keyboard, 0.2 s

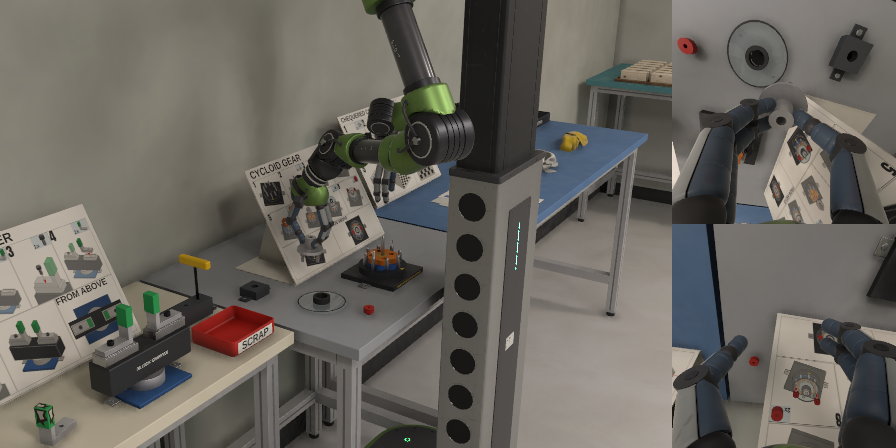R 141 723 2223, -1 100 0, -32 0 -95, 81, tips 0 -50 145, 12 49 147, -12 48 147. L -60 721 1858, -1 100 0, -92 -1 39, 17, tips 0 17 145, 12 -17 146, -12 -17 147. Base. Camera 856, 0 35 94, 100 0 0

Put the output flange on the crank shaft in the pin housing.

R> x1 L> d33 r9 w12 e8 x15
